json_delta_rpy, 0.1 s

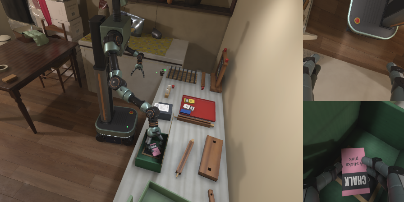R 476 -784 864, 19 -53 -82, -88 -47 10, 41, tips 0 -30 145, 12 23 145, -12 32 147. L 180 320 678, -9 -10 -99, -98 -18 11, 126, tips 0 75 145, 12 -74 147, -12 -74 147. Base. Camera 453 -1456 1831, -3 76 -65, 99 11 8

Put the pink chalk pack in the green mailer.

{"right": {"position": {"x": 0.1, "y": 0.2, "z": -2.8}, "grip": 0.21}}
